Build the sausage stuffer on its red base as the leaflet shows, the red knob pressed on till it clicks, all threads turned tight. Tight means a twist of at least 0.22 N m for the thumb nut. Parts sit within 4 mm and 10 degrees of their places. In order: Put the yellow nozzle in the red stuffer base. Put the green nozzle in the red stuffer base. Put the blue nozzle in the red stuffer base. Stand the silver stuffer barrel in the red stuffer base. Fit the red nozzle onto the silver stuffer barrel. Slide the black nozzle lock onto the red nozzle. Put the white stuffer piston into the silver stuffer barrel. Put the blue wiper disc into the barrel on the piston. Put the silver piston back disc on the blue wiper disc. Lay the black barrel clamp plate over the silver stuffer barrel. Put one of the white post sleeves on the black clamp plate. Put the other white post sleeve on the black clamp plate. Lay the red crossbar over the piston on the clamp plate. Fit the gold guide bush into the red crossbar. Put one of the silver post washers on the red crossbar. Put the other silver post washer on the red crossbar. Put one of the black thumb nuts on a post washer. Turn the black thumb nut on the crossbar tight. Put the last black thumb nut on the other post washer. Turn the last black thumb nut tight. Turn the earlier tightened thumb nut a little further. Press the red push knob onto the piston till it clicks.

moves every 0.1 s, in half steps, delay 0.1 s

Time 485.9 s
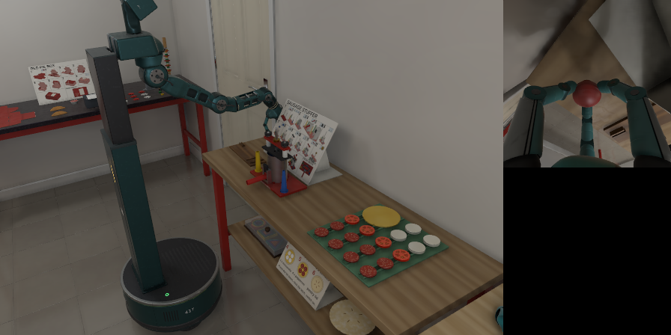C527 R524710758501600500427500431037t500473651i523513652m476514651e454654713

R461484518
R463482510
R461472504
R459460501
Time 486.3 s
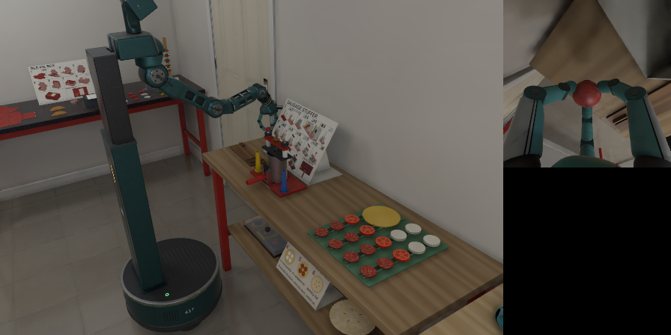C527 R517707760501600500427500431037t500473651i523513652m476514651e448660714

R464442487
R476424469
R491414450
R502414437501500503500
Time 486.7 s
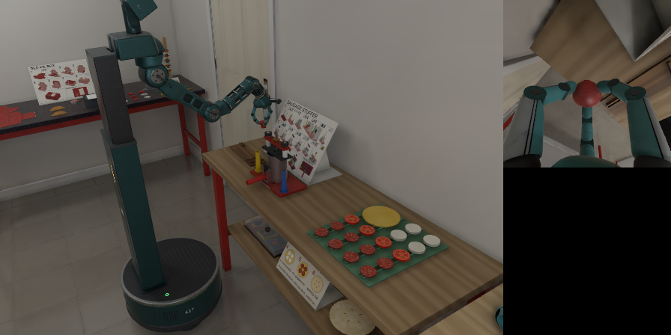C527 R510693756501600500427501431037t500473651i523513652m476514651e446663712

R509418428501502503500
R512424423499504502500
R513430416499508502500
R515434413499510502500
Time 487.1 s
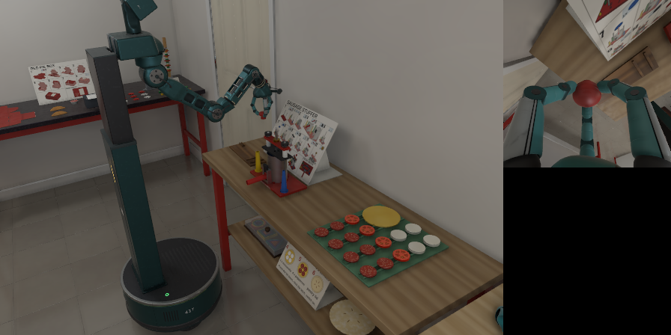C527 R512676740501600501426501433037t500473651i523513652m476514651e453659706

R516438411499512502500
R515446408499514502500
R515450404497516501500
R514454403498518499500
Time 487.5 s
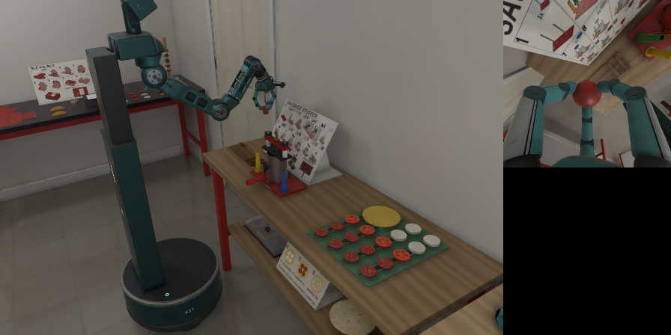C527 R514663720500600501419500441037t500473651i523513652m476514651e460655696

R517454405501518498500
R525456407503518495500
R531458405502518492500
R529460404502518492500
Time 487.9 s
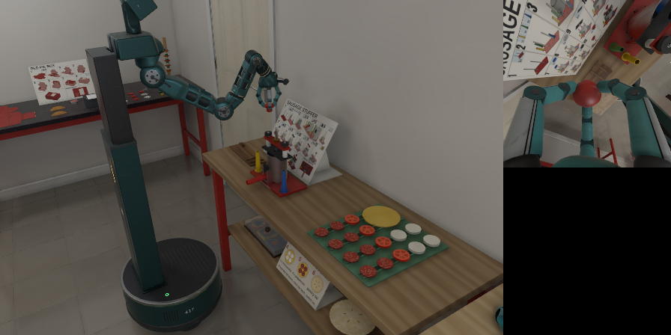C527 R520652696504600502411505454037t500473651i523513652m476514651e465650684

R523464403501518494500
R517466400500518496500
R514470398499516497500
R511472399498516499500
